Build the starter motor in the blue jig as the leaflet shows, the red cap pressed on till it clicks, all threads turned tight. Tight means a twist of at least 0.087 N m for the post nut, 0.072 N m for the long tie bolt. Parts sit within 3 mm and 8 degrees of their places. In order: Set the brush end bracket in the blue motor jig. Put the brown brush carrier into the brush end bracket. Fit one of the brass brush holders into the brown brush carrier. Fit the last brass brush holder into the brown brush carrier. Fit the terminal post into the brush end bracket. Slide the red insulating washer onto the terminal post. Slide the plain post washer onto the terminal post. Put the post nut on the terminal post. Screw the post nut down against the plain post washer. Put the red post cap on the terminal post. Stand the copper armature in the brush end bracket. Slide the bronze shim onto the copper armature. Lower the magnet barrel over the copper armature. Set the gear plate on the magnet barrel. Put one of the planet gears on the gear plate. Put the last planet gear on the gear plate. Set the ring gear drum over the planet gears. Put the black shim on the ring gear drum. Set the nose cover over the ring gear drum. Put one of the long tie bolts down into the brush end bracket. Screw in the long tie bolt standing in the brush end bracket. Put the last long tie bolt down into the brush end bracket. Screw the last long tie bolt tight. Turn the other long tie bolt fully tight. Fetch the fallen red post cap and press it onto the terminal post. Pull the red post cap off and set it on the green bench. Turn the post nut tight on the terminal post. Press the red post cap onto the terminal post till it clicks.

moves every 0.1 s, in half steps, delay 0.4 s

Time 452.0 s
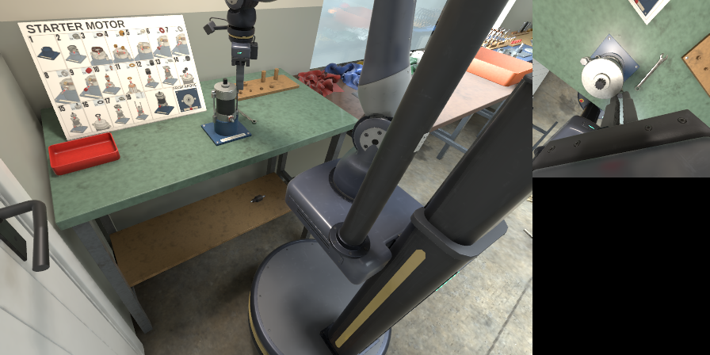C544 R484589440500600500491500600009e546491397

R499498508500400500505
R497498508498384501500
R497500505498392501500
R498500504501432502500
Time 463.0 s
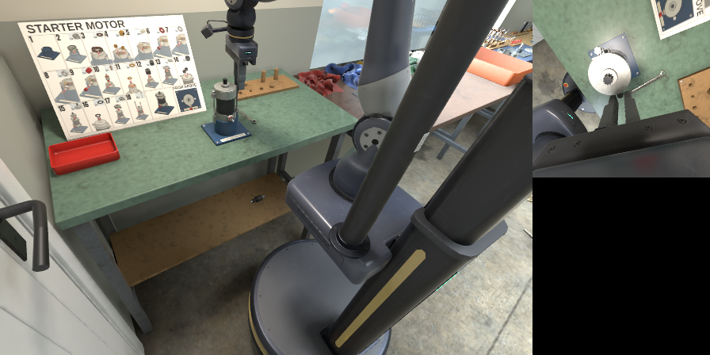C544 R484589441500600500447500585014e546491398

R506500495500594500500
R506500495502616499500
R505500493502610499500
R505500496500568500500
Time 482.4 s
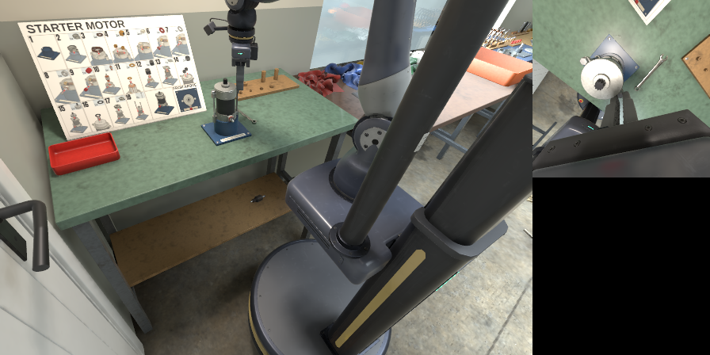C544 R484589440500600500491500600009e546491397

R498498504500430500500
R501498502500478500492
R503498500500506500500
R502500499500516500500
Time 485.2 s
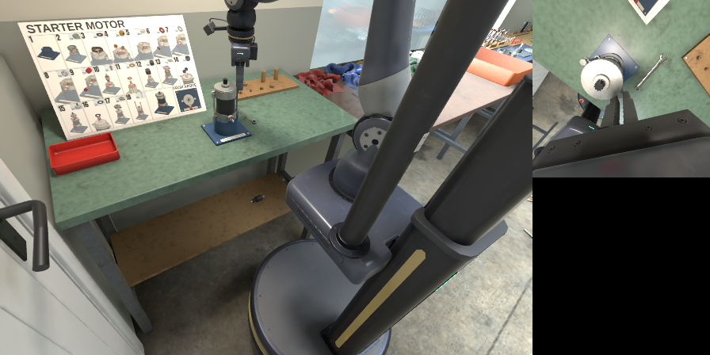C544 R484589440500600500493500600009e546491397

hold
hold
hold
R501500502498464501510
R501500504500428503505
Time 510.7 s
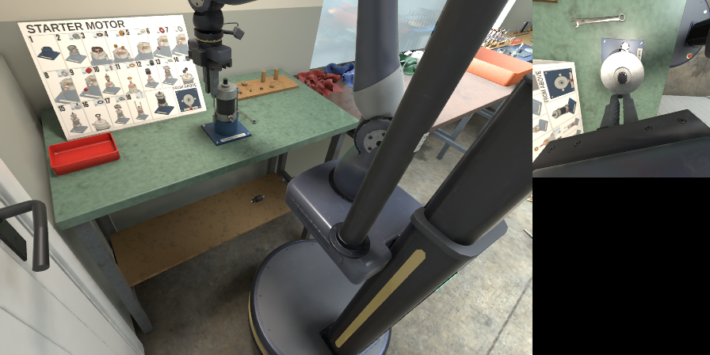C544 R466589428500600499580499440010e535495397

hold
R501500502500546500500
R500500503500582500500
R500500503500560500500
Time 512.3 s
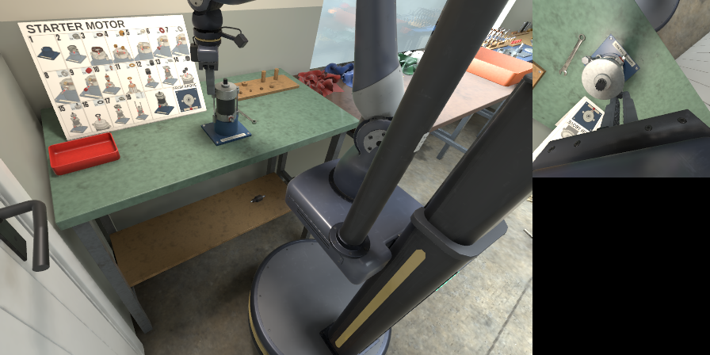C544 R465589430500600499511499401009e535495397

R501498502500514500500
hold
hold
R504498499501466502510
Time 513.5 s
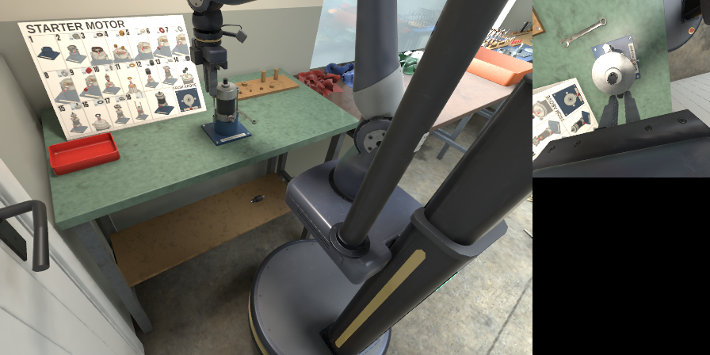C544 R465589429500600500564500423014e535495397

R501498502500518500500
R503498500500514500500
hold
hold
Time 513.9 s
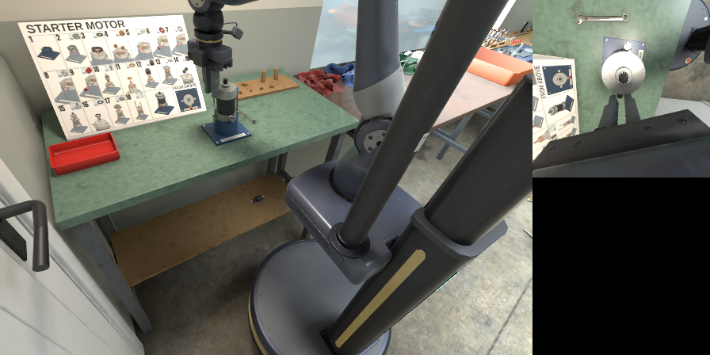C544 R466589428500600499584500445011e536495397

R503498500500500500504
hold
hold
R501498502500544500500
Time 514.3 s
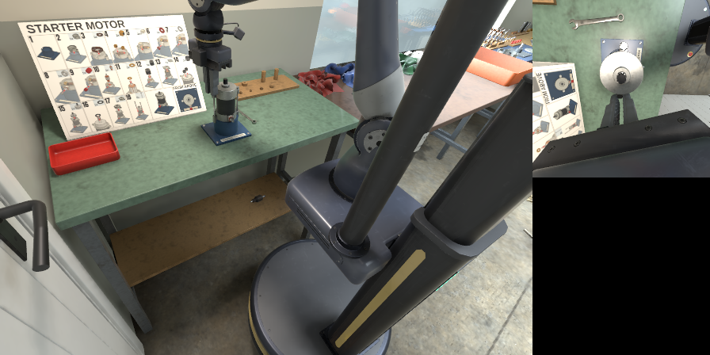C544 R466589428500600499579500439009e536495397

R500498503500582500500
R500498503500562500500
R501498502500524500500
hold
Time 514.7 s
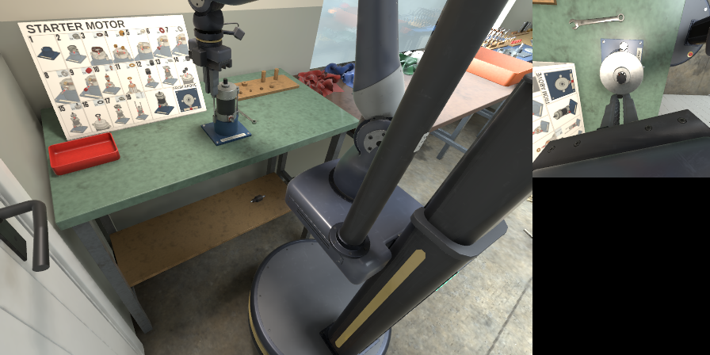C544 R466589428500600500577500436009e536495397

R503498500500500500504
R503498500500500500510
R503498500500500500503
R503500500500500500496
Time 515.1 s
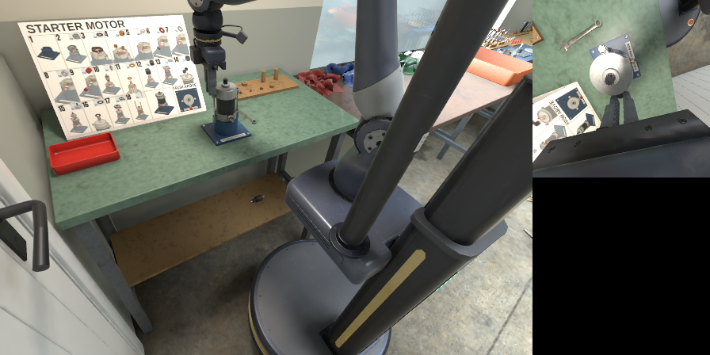C544 R465589429500600499549500413010e535495397

hold
hold
hold
hold
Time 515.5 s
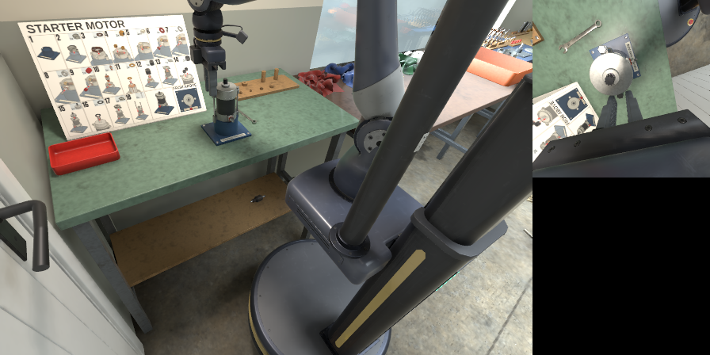C544 R465589429500600499549500413014e535495397

hold
R502488499
R503476500
R503456500
R504438499
R511430491
R517428477
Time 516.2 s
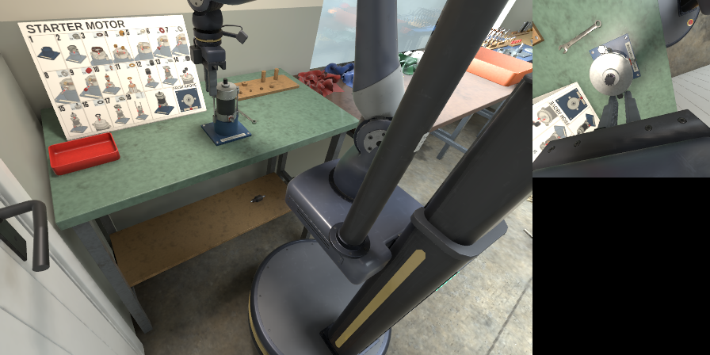C544 R465588429500600499549499413015e535495397

R532436454
R543446437500500500540
R541464444500500500540
R529476460500500500540
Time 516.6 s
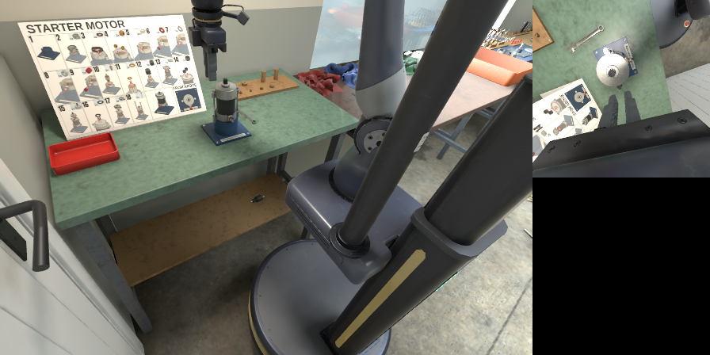C544 R466577428500600500549500413015e540493395

R516490481499500498540
R506496495499500498540
R501500502500500500533
hold
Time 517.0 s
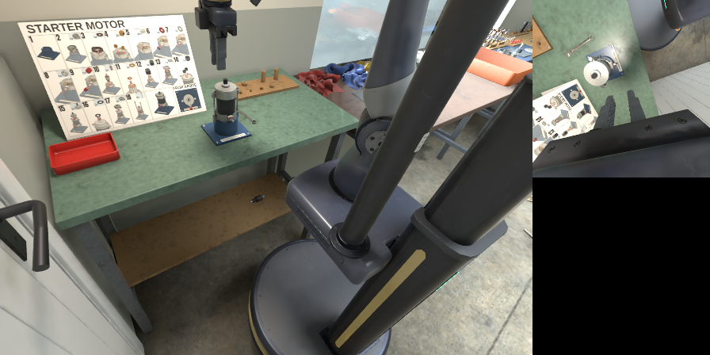C544 R473565417500600500549500413029e551488388

hold
hold
hold
R510498484500494500500
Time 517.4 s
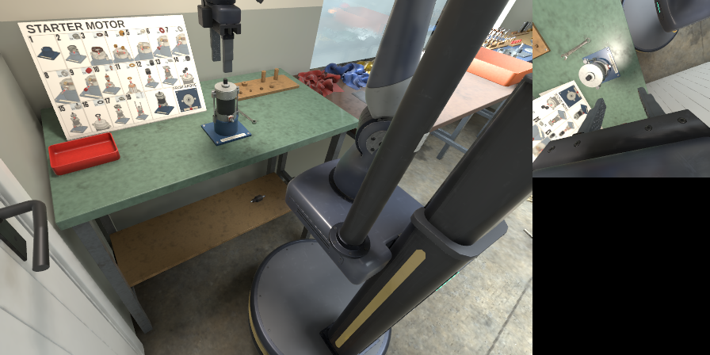C544 R475564415500600500549500413065e553488387

R518498463501486502500
R532498436503478503500
R545500411503470503500
R552498398504462502500
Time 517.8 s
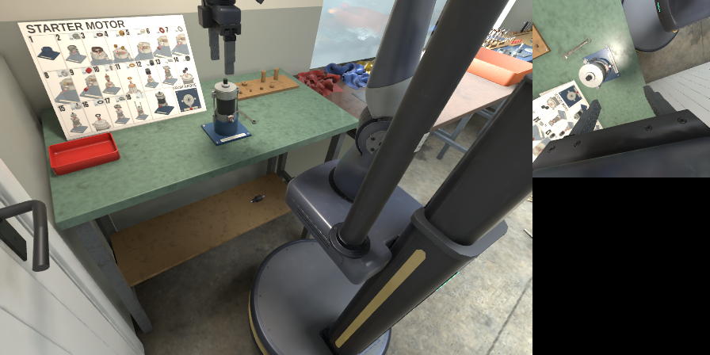C544 R475564415500600500549500413080e553488387

R552498395504456502500
R554500391504452502500
R552502392506450500500
R540516405506454500500
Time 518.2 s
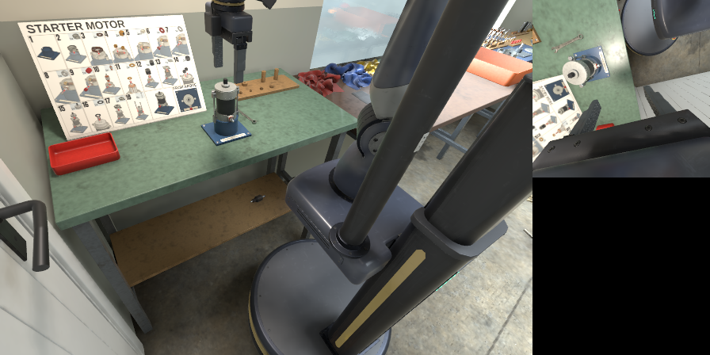C544 R481564401499600502562502422080e563486382

R523536422504458502500
R496564453504468502500
R473590478504478502500
R460608490504482502500
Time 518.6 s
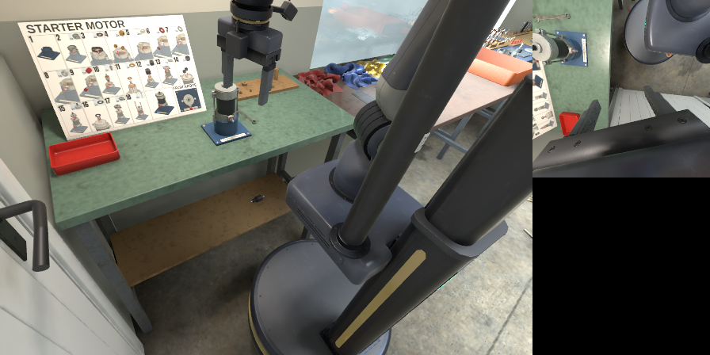C544 R492564378496600506585506448080e577486381

R456612495505484503500
R456616498505482503500
R455614499507480502500
R455612499507478502500
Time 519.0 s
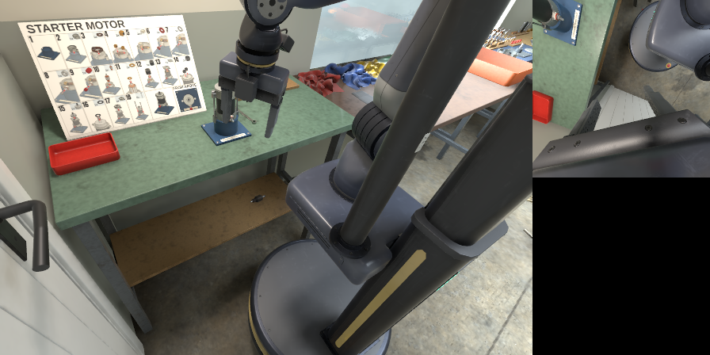C544 R493578366493599509595509471080e572486381

R456612498507476502500
R455614499507472502500
R455614499507470502500
R455616499508466501500
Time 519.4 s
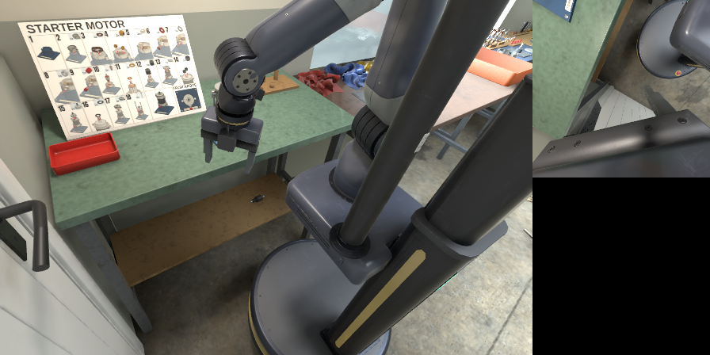C544 R483603365491599512598511485080e550489375

R456612498509464498500
R455614499510462497500
R455612499511462498500
R455614499511462498500
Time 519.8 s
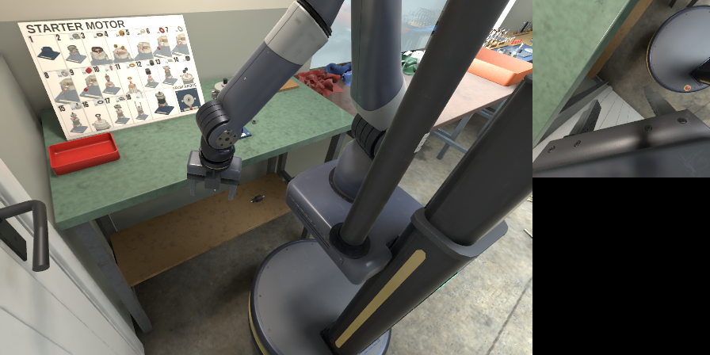C544 R473628365487598516599512506080e525499368

R456614498511462498500
R456612498510466499500
R453614498510470499500
R455612499510476499500
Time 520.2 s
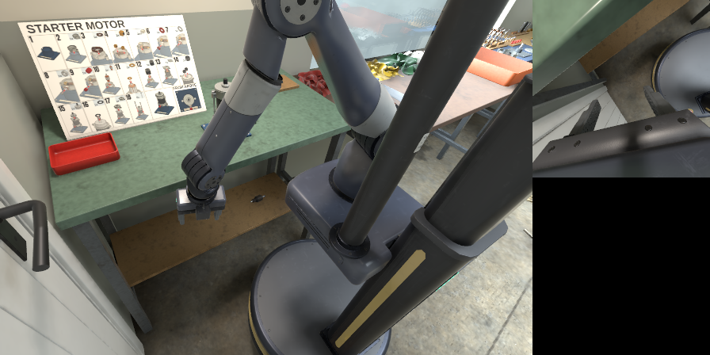C544 R463652364485597519594508534080e504517362

R455612499508480501500
R455610499507486502500
R455612499505492503500
R457602500504498505500
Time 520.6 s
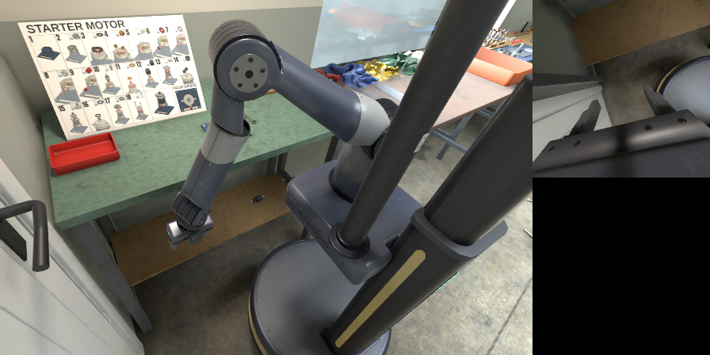C544 R454678363481596523582502557080e490541358

R464586502
R477560504501500504500
R485534505
R493514501
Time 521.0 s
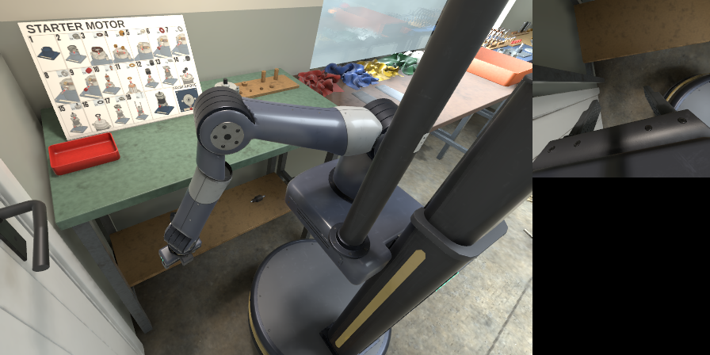C544 R444703363479594526575499566080e483567356

R498502501
hold
hold
hold
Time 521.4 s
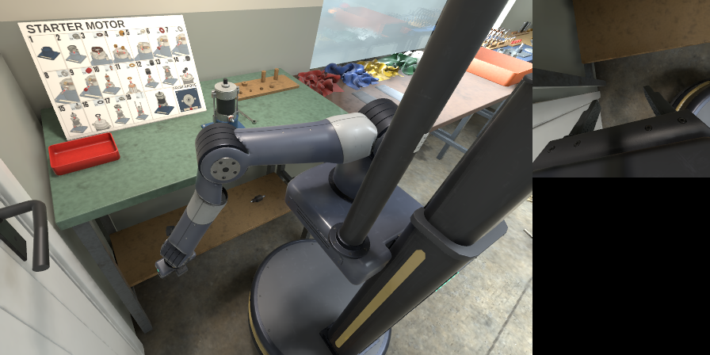C544 R438717363477593527575500566080e483584356

hold
hold
R500498500
hold
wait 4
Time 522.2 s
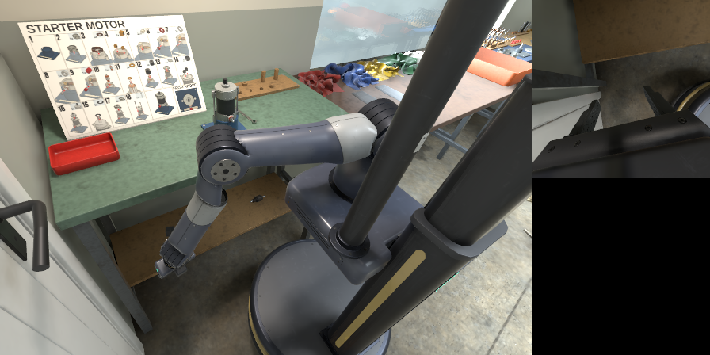C544 R438718363476593527575500566080e483584356

hold
B497501500
B488502500
B474504500
B461506500
B452508500
B444509500
B440510499
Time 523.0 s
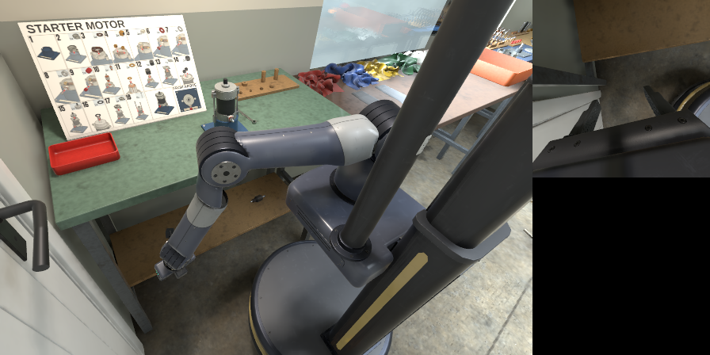C544 R439718360476593527575500566080e483584355

B440510499
B442510500
B447509500
B456507500
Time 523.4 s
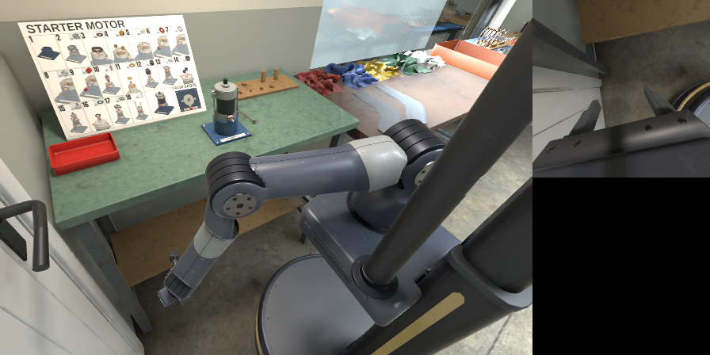C544 R448718340476593527575500566080e491584336

B466505500
B478503500
B491502500
hold
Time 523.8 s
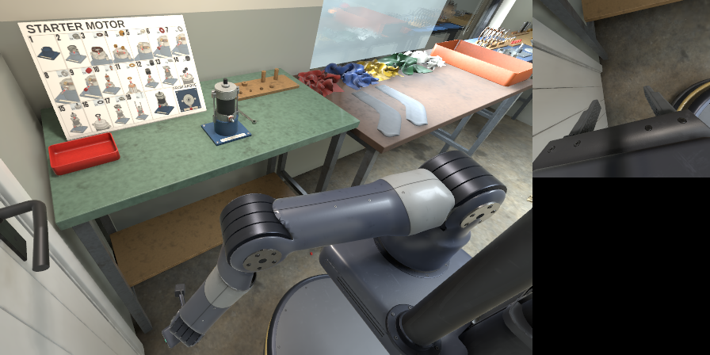C544 R457717317476593527575500566080e500584312

hold
hold
hold
R507482505502496499460
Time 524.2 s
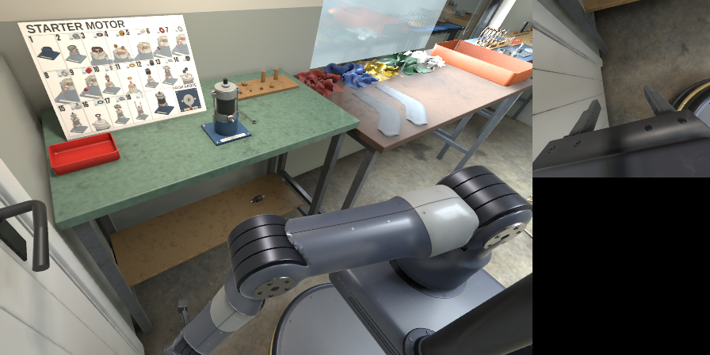C544 R460717309476593527575500566080e505584302

R513462512502490496460
R522432523502482493460
R532408531503478492460
R536392535502478490468
R537388537501480492500
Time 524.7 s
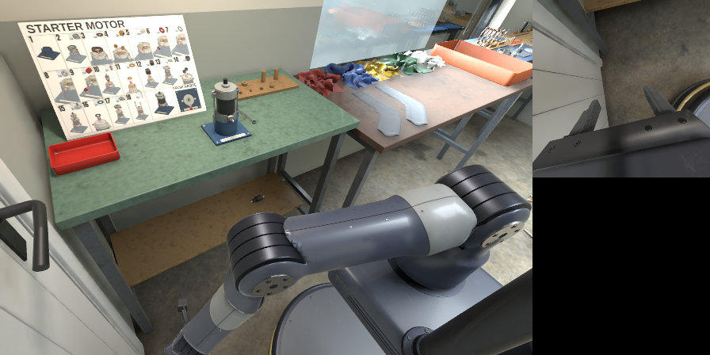C544 R460716310476593527574499567080e504583303

R538388538499486493500
R538388538
R538388538497502497500
R540388537495508497500
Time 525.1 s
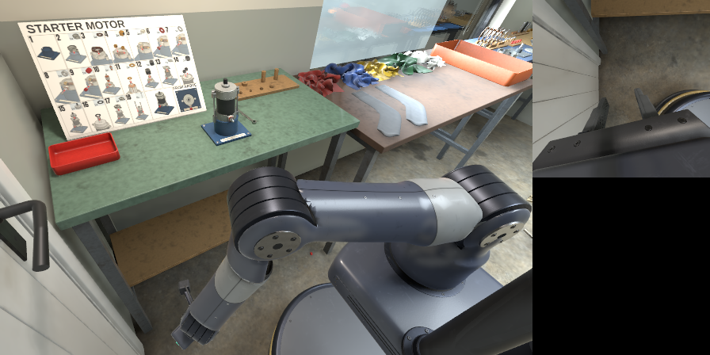C544 R466698316478594525563494577044e504562307

R538388538493514498500
R538386538494520500500
R540392537493524501500
R541396539493524501500
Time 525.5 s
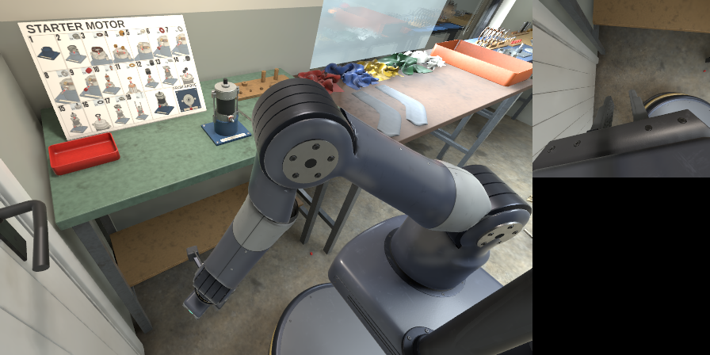C544 R474673324479595522558494581030e511537315

R550416549493520501500
R561440561494518500500
R574468577494516500500
R581490586494516500500
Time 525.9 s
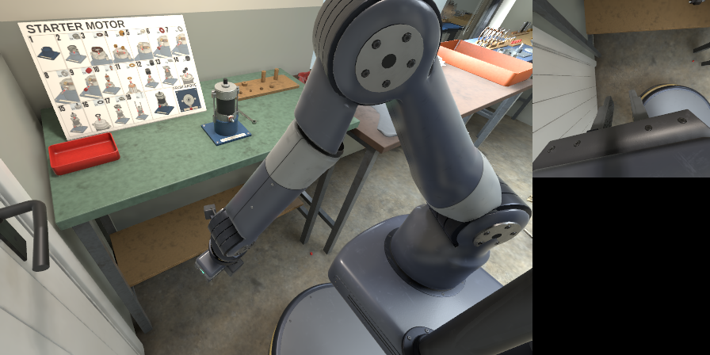C544 R482649332482596520569498573030e526514323

R587498589494522500500
R590500589493528501500
R587500589491534502500
R588500590491542502500
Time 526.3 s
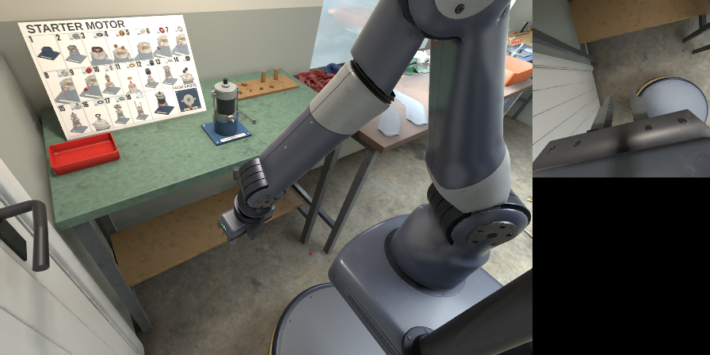C544 R495635345484597517578502562030e541502332

R587500589493544504500
R590500589491548502500
R587498589491548502500
R587498589493548501500
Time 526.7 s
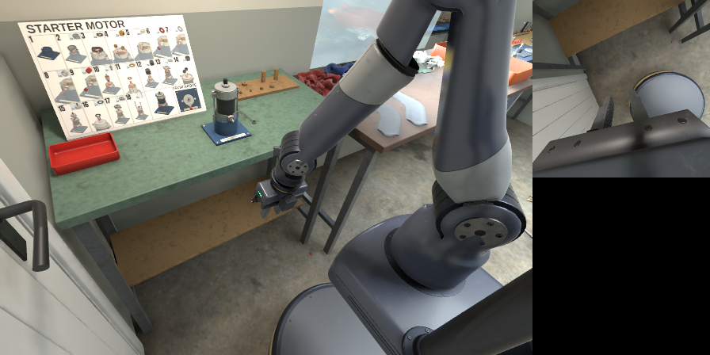C544 R514635365487598514589506545030e550499345

R588500590493544501500
R587500589494536500500
R589500592494530500500
R587502589496522498500
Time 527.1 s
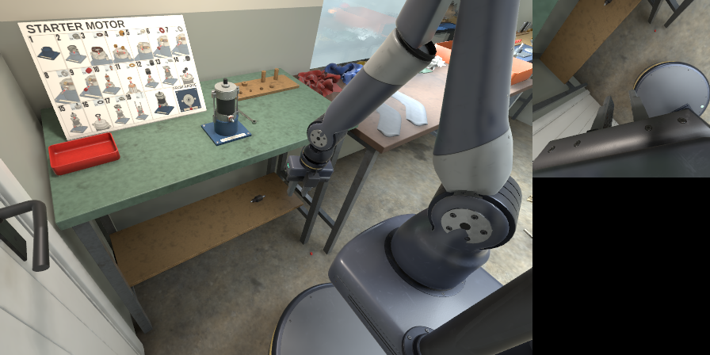C544 R532635384489599511599510511030e560498357

R583514587497516497500
R574532577497508497500
R560560564497500497500
R551586554498494494500
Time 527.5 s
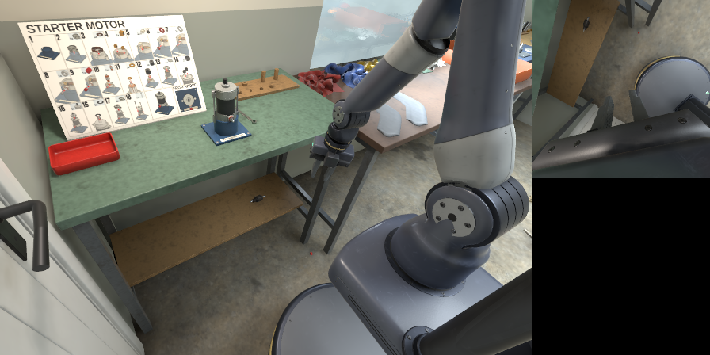C544 R551635403491599509598511483030e571499368

R545602546498490494500
R542610543499486496500
R540608540499484496500
R541610539499482496500
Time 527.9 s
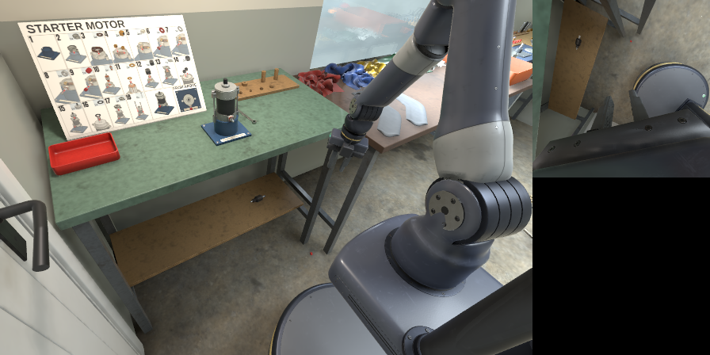C544 R567643420492599507597509475030e579507383

R540608540499480496500
R541608539499478496500
R541608539497478497500
R538604538497478497500
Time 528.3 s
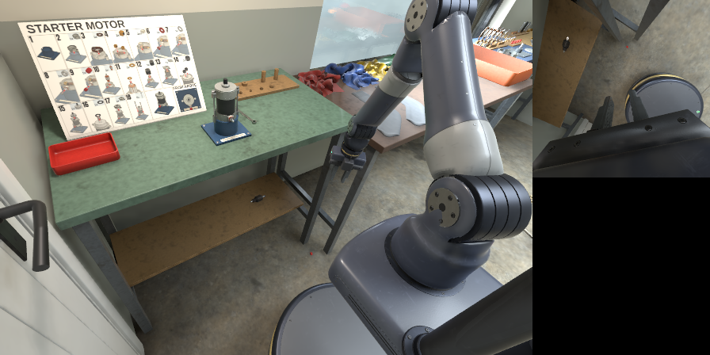C544 R576666429495600504599505485030e583527402

R534598534499480496500
R529584528500482497500
R520560517
R509534508500494500500
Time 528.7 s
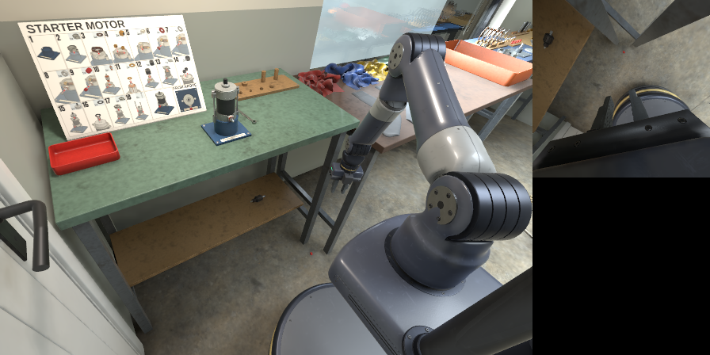C544 R585690438497600501600502501030e588550413

R503514503
R500502500502500499500
hold
hold
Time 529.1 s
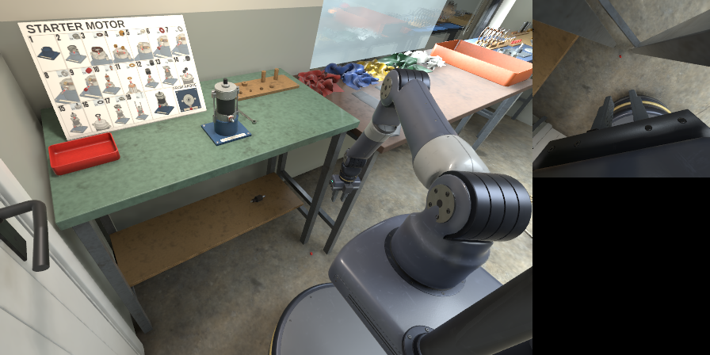C544 R591709444499600500599501513030e592570417

hold
hold
R502502499
R502508499e500510500
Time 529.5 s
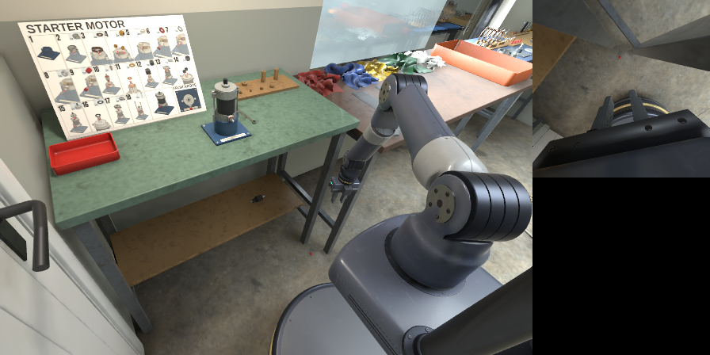C544 R592711445500600500599500514030e592572418

R500514500
R500520500e500522500
R500526500e500528500
R500534497e500536500
R500538500e500540500
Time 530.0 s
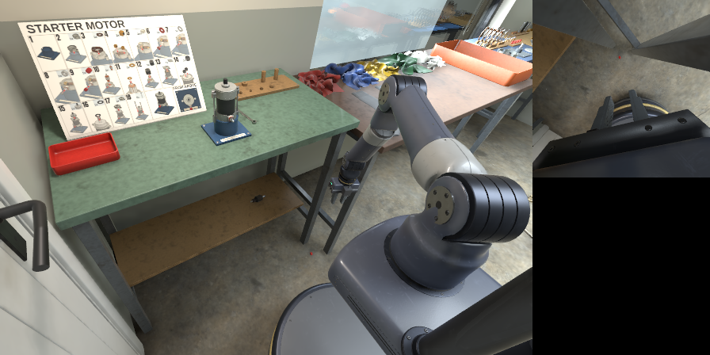C544 R592712445500600500599500514030e592573418

R499544498e500546500
R500550500e500552500
R502552499e500554500
R502552499e500552500
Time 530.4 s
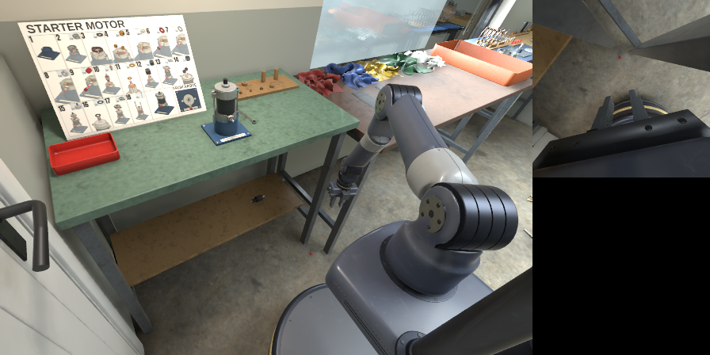C544 R592719445500600500599500514030e592579418

R500542500e500544500
R500542500e500544500
R500544500e500546500
R500546500e500548500
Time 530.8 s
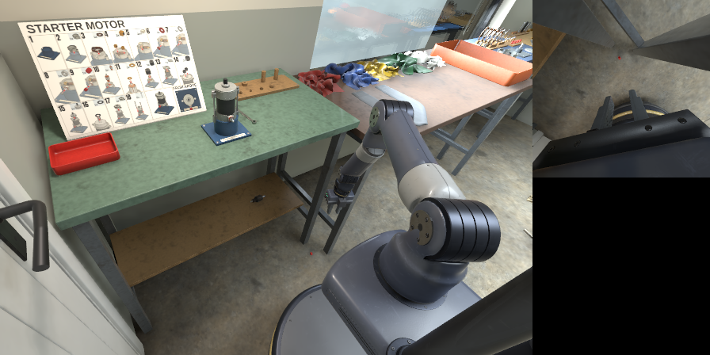C544 R592730445500600500599500514030e592590418

R500544500e500546500
R499542498e503544500
R500544497e500544500
R502538499e503540500
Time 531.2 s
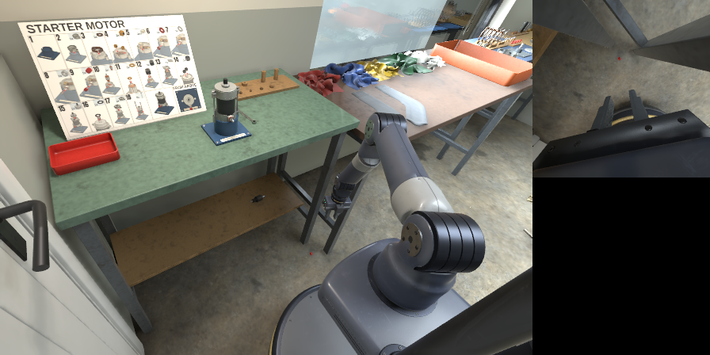C544 R592740445500600500599500514030e592600418

R500536500e500538500
R500538500e500540500
R500540500e499540498
R500540500e500542500
